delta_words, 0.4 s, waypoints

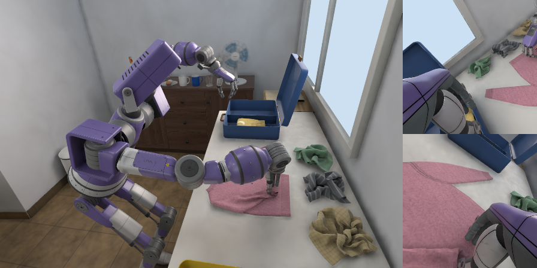R 226 660 707, -4 99 -13, 30 14 94, 32, tips 15 23 124, 21 69 125, 4 70 125, -12 70 121. L 95 407 1094, 0 100 0, -96 0 29, 21, tips 15 -28 124, 21 -64 126, 4 -65 126, -13 -65 122. Base. Camera 690, -4 49 87, 100 7 0

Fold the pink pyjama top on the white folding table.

R right 2 up 17 away 2 close 1t500500500i500500500m500500500r500500500 L right 0 tipaway 0t500499500i500499500m500500500r500499500
